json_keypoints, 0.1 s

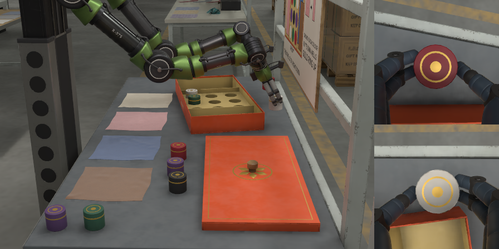R 754 29 911, 43 7 -90, 17 -99 0, 44, tips 0 -31 145, 12 31 147, -12 31 147. L 735 295 911, 46 8 -88, 17 -99 0, 44, tips 0 31 145, 12 -30 147, -12 -31 147. Base. Camera 656 -1844 1480, -12 93 -34, 99 12 -2
{"right": {"points": [702.3, 20.0, 1018.3, 749.0, 60.5, 910.5, 759.8, -3.0, 910.6], "thumb": [0.0, -30.9, 145.2], "index": [11.5, 30.5, 146.5], "middle": [-11.5, 30.9, 146.6]}, "left": {"points": [679.5, 284.9, 1016.9, 740.8, 263.0, 911.1, 729.8, 326.3, 911.1], "thumb": [0.0, 30.6, 144.8], "index": [11.5, -30.4, 146.6], "middle": [-11.5, -31.2, 146.6]}, "base": [0.0, 0.0, 0.000]}

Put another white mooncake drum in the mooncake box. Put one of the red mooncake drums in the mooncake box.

{"right": {"points": [674.1, 42.7, 1042.1, 721.8, 75.7, 934.2, 730.1, 26.9, 934.3], "thumb": [0.0, -16.6, 141.7], "index": [11.5, 17.0, 143.6], "middle": [-11.5, 18.4, 144.2]}, "left": {"points": [646.3, 290.7, 1040.5, 706.2, 276.7, 934.6, 696.9, 325.3, 934.5], "thumb": [0.0, 14.9, 141.0], "index": [11.5, -17.4, 143.6], "middle": [-11.5, -18.1, 143.8]}, "base": [0.0, 0.1, 0.000]}
